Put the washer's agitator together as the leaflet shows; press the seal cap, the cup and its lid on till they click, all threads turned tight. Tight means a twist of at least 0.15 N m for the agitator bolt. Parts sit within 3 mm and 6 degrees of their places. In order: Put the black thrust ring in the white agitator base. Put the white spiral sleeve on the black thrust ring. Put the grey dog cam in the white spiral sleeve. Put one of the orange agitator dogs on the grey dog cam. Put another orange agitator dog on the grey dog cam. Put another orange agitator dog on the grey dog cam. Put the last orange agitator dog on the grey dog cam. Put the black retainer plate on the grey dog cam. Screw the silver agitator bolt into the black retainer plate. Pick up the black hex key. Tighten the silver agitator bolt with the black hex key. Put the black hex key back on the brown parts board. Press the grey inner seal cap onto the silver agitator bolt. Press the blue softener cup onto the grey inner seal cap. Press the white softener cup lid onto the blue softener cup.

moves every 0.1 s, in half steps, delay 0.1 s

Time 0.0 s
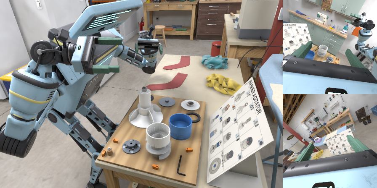C531 R483554394600507501498538408110e393615371 L506585489504506400401489495110e508645587

hold
R500494500 L500494500
R498478501e487474500 L498478501e499482496
R496460501499500498500e480454501 L498460501499500498500e495464497
R496450501e480444501 L497450500e496454498
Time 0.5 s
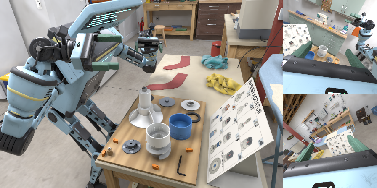C531 R482547394600507501498538408110e390609371 L505578489504506400401490495110e508640587

R498448501e480438501 L499450498e500450497
R500454500e486446501 L500454500e497454500
R502464499e490456503 L501462502e491460505
R504476499e494470505 L503476500e482470510
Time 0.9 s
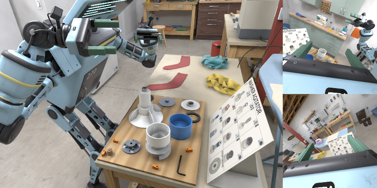C531 R482538394600507501498538408110e387596372 L505569489504506400401489495110e507630587

R504494499501500502500e495486504 L503494497501500502500e484486508
L502504499e494498502
R502502499
hold
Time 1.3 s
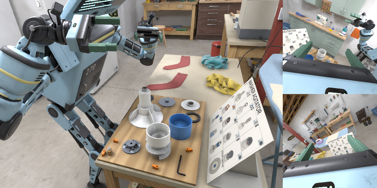C531 R483538394600507501498539408110e386595372 L506569489504506400401489495110e505629588

hold
R504476486504504479500 L518530490506496501494
R508448472509508457500 L540566480513492500500
R511430463513510437500 L557594472516490500500
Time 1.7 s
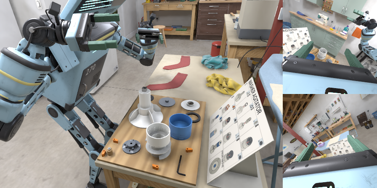C531 R484532391600492498501541409110e388599373 L510575487507511401401489492104e504630588

R509422467510508424500e568586520 L564608468518488500500
R504436505498492422500 L566616467521488501500
R501460543483478429500 L567612468521488501500
R504498561476476452500e522554526 L557594474517488502500
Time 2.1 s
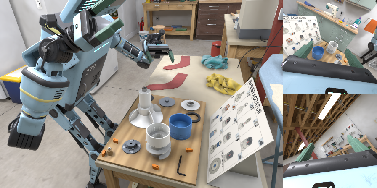C531 R486519391581441503528533410110e402617378 L525600479515526405402490482104e499636588

R509528568473476476500e473508504 L543576480514490501500
R509538568471476487500 L539568481513492500500
R515550563473478496500 L542572479513492500500
R525566565472480507500 L546578478514490501500
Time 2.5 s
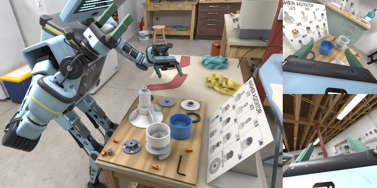C531 R488527406571435529546511412110e389608375 L534616474521535409404492475104e498638585

R530576566470482514500e449376479 L551584477516490500500
R536592566468482521500e469382484 L557596474517488499500
R541610562467486529500e490370490 L564608471520486499500
R544622547468492537500 L566612470521486501500
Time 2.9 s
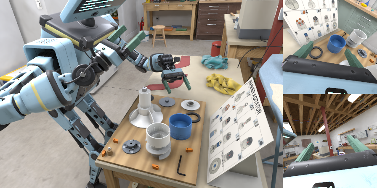C531 R496548420574457551556498417110e381582372 L547638468529547416406495465104e497640578

R545626533470498542500 L567606471520486499500
R546632522473504546500 L553592477517488502500
R544630513475506546500e545428505 L537564482511492501500
R537618504480510542500e541450503 L521534491507496499500
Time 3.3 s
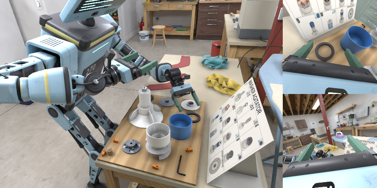C531 R505576425583494556556500417110e388562372 L559658463534557425409499458104e498639568

R527600496482514538500 L509514498
R522588492484516534500 L504504499500498500500
R515564496489512524500 L502500499500498500500
R505540491494510515500e496562488
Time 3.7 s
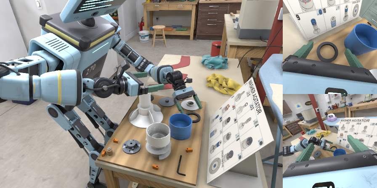C531 R511596425586521547547503412110e394565371 L560660462536558427410500457104e498639566

R503524487496510511500e494556492
R503524485498510510500e496534495
R503524487498508510500e503518497
R504524489498510510500
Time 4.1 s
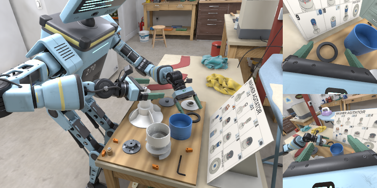C531 R511601422587529540540505409110e393574370 L560660462536558427410500456104e498639566

R504524489496510508500
R502524490495508509500 L500502500
R502524490496508511500
R502524490498508510500
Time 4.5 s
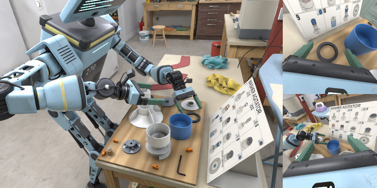C531 R512607419587536533533505406110e394574370 L560660462536558427410500456104e498639566

R504544479495518517500
R506586457489534534500
R507602445487542541500
R505588452488538536500
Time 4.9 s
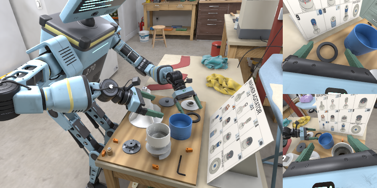C531 R513623411582556511511503401110e402574370 L560660462536558427410500456104e498639566

R502558467492526525500
R499526486496512511500
hold
hold
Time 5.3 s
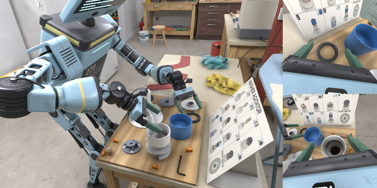C531 R513630407576565499499500400110e407573370 L560660462536558427410500456104e498638566

hold
L505520496
R500500500 L508538491
L504540492
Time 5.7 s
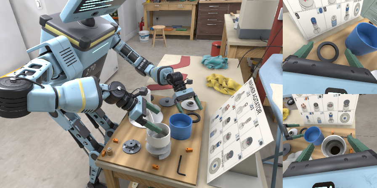C531 R513630407576565499499500400110e407573370 L561664461536558427410500456104e498639565

L500530497
L500516500
hold
L500500500
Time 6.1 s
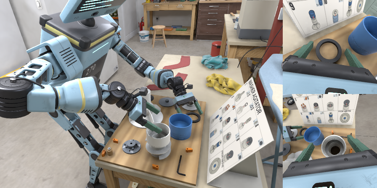C531 R513630407576565499499500400110e407573370 L561668461536558427410500456104e497639564

hold
L500502500500500500466
hold
L500500500
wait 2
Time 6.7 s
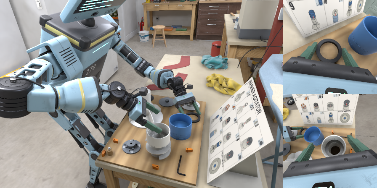C531 R513630407576565499499500400110e407573370 L561668461536558427410500456080e497640564

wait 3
L494470502500502500500
L484438503501504502500
L464414501501506502500
L444402502500510500500
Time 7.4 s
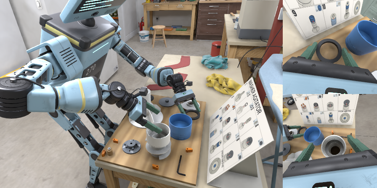C531 R513630407576565499499500400110e407573370 L559659461534558426409500458080e499638567

L434396505500512500500
L429396504500512503500
L426400504500512503500
L420402503500514500500
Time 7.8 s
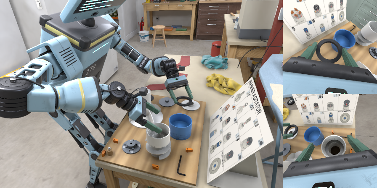C531 R513630407576565499499500400110e407573370 L544636462528558424406500466080e502635570

L413408504500514500500
L405418508501514502500
L395434508501514502500
L387450507500514500500
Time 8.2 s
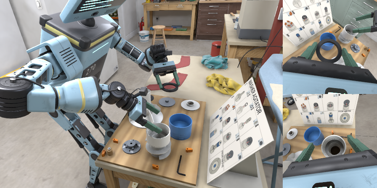C531 R513630407576565499499500400110e407573370 L524617464520559422403500475080e505631568

L384472507498514501500
L393492508498514501500
L431516504500510500500
L469532500500508500500
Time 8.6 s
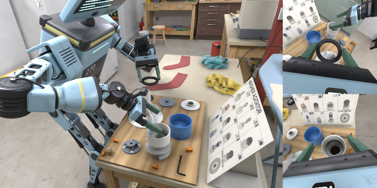C531 R513630407576565499499500400110e407573370 L501613466513558419401500485080e503634567

L490528500
L497514500
L497504500
hold
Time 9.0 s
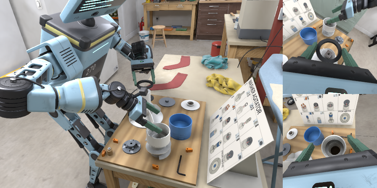C531 R513630407576565499499500400110e407573370 L499618466511558419401500487080e501636569

L500500500
hold
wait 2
Le519478513
Le538454528
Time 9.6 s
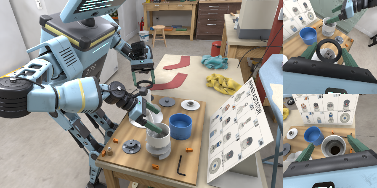C531 R513630407576565499499500400110e407573370 L498618466510558419401500487080e502634570

Le545444533
L501500502e541442531
L501498502e537438526
Le535436523
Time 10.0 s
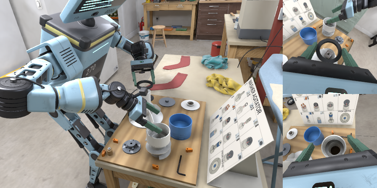C531 R513630407576565499499500400110e407572370 L498618466511558419401500487080e511621576

Le531436522
Le528436518
L503498500e520448512
Le509472505
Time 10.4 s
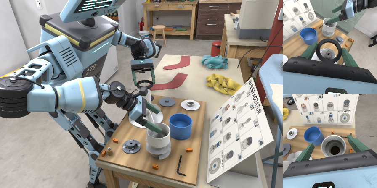C531 R513630407576565499499500400110e407573370 L498618466510558419401500487080e517608580

hold
hold
hold
L498518504
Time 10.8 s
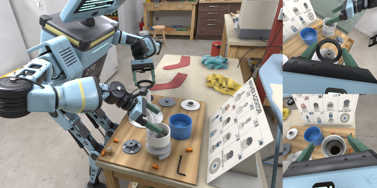C531 R513630407576565499499500400110e407573370 L499617466510558419401500487080e518607580

L496536508
L498538507502500499500
L498532504
L500532503
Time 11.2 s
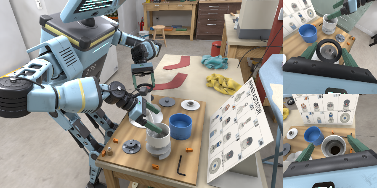C531 R513630407576565499499500400110e407573370 L498625467510559420401501488080e516612583

L501538502
L501552502e488526510
L501564502e483530511
L501568502e479534512
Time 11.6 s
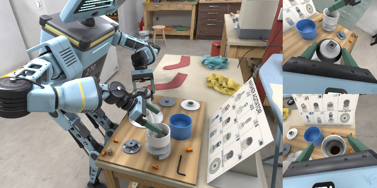C531 R513630407576565499499500400110e407573370 L498636467510559420401500488080e513618585

L501566502e480532511
L501552502e484526508
L501536502e488518504
L501518502e494508502
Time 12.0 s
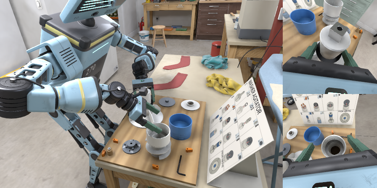C531 R513630407576565499499500400110e407573370 L498647467510559420401500488080e509624587

Le498502501
L501502502
hold
R502504499 L501500502500500500520
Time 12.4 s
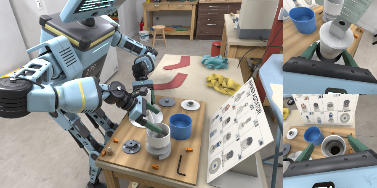C531 R513630407576565499499500400110e407573370 L498648467510559420401500487080e509624587

R505518496
R506532495 L498496504
R506540495 L496484527
R505542496 L493470552
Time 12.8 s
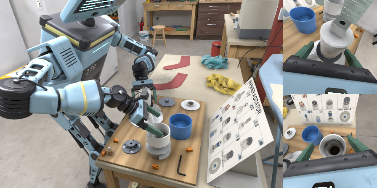C531 R514636406576565499499500400110e410574370 L498647470510559420401500487100e509623589

R502542499 L493466560
R500542500e520502502 L493470555e499472552
R500540500e521500504 L495482532
R500534500e514504501
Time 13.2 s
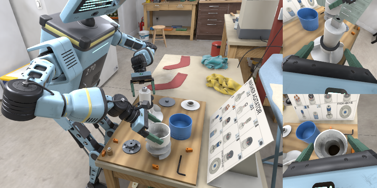C531 R515646406576565499499500400110e414575371 L496641481511558420401501487100e508618600

R499522498501502502500e508506501
hold
R500498500500500500500
hold
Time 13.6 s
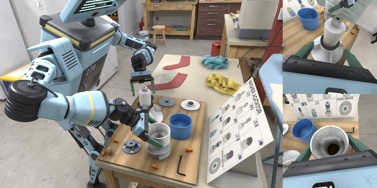C531 R514648406576565499498500400110e414576371 L496641481510559420401500488100e508618600

R500500500500500500475 L500500500
hold
hold
hold
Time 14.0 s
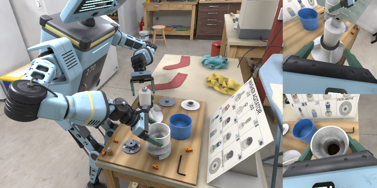C531 R515648406576565499498500400100e414576371 L496641481510559420401500488100e508618600

hold
hold
Re503490500
R500502500e514480504
Re519466505
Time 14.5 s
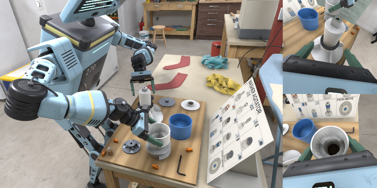C531 R515648406576565499498500400100e416574371 L496640481510559420401500487100e508618600

Re523464507
Re523462512
Re524462511
Re527462514
